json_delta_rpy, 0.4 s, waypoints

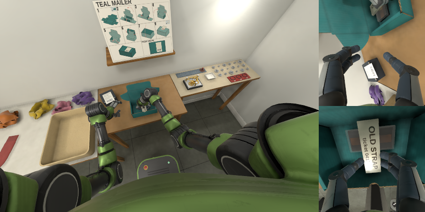R 578 32 49, 12 1 -99, 7 -100 0, 36, tips 0 -26 145, 12 26 146, -12 27 146. L 566 215 147, 70 -38 -60, -52 29 -80, 54, tips 0 36 145, 12 -35 147, -12 -35 147. Base. Camera 100 -12 851, 51 -10 -86, -19 -98 0

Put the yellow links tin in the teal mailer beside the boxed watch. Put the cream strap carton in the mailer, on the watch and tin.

{"right": {"position": {"x": -0.4, "y": -0.3, "z": -2.2}, "rotation": {"roll": 0.0, "pitch": -0.1, "yaw": 0.0}, "grip": 0.17, "thumb": {"thumb_x": 0.0, "thumb_y": 4.7, "thumb_z": -1.0}, "index": {"index_x": 0.0, "index_y": -3.6, "index_z": -1.0}, "middle": {"middle_x": 0.0, "middle_y": -3.1, "middle_z": -0.7}}, "left": {"position": {"x": -0.3, "y": 0.7, "z": 0.3}, "rotation": {"roll": -2.2, "pitch": 0.1, "yaw": 2.0}, "grip": 0.41, "thumb": {"thumb_x": 0.0, "thumb_y": -1.9, "thumb_z": 0.0}, "index": {"index_x": 0.0, "index_y": 2.5, "index_z": 0.0}, "middle": {"middle_x": 0.0, "middle_y": 1.9, "middle_z": 0.0}}, "base": {"forward": -0.2, "left": 0.0, "turn_left": 0.0}}
